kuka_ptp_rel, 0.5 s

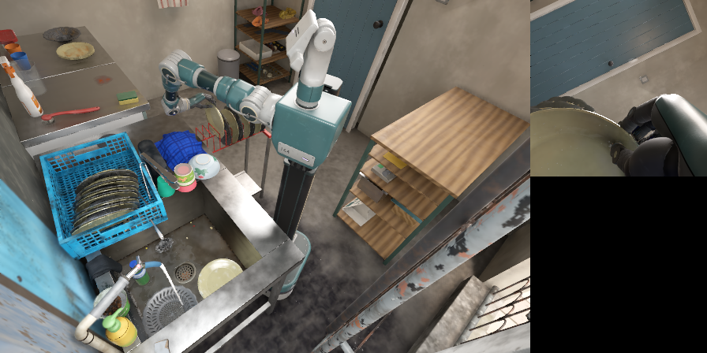R joints -9 97 -97 72 -57 76 -56, -203 -580 372, -50 51 -70, -82 -3 57, 0, tips 17 58 119, 21 71 125, 4 67 124, -12 66 122, -27 67 109. Torso joints 733. Base. Camera 771 194 1251, -61 -26 -75, -48 87 9

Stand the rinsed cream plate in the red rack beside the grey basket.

PTP_REL {A1 -0.46, A2 -3.40, A3 -1.34, A4 -0.62, A5 5.94, A6 -9.33, A7 5.12}
